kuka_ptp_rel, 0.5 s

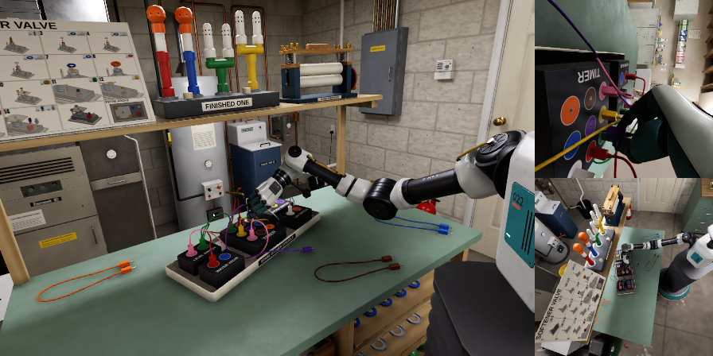R joints 47 36 67 81 -83 -117, 645 -384 107, 76 9 -65, -9 100 4, 2, tips 15 36 124, 16 60 125, 6 45 63, -10 43 56, -22 42 51. Torso joints 326. Base. Camera 357 489 547, 24 -92 -32, -97 -23 -6

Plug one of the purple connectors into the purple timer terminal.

PTP_REL {A1 0.37, A2 0.84, A3 1.25, A4 1.87, A5 -0.31, A6 2.00}
GRIP(0.2)
